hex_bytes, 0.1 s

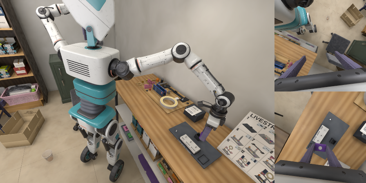R 417 573 440, 0 100 0, 60 0 80, 49. L -384 248 1140, 0 100 0, -89 0 45, 128. Base. Camera 720, 3 56 83, 100 -6 0

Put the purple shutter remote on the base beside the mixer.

800800800800800800B0F8008008008008008000008008007B4
